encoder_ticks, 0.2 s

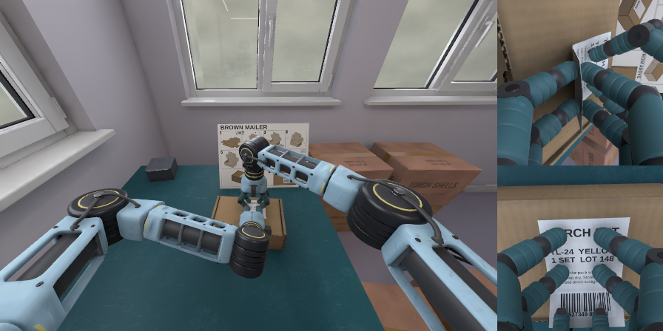R joints 89 -1 -90 54 -91 90 -36, 540 30 98, 0 0 -100, 3 -100 0, 21, tips 19 -18 131, 19 19 131, -19 19 130, -19 -18 130. L joints 79 25 -96 124 -156 97 100, 473 28 109, 79 3 -61, 61 2 79, 0, tips 19 6 130, 19 -9 132, -19 -7 131, -19 7 130. Torso joints 575. Base. Head 6 35. Camera 138 9 552, 81 8 -58, 10 -100 0
3066,2036,1023,2667,1017,3069,1638,21,19,-18,131,19,19,131,-19,19,130,-19,-18,130,2944,2331,951,3461,272,3157,3188,0,19,6,130,19,-9,132,-19,-7,131,-19,7,130,575,0,0,2048,2113,2450

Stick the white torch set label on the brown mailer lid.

3054,2035,1016,2663,1012,3057,1635,17,19,-17,131,19,15,130,-19,16,130,-19,-16,130,2946,2331,954,3462,276,3159,3186,0,19,3,129,19,0,128,-19,-1,129,-19,2,128,574,0,0,2048,2114,2451
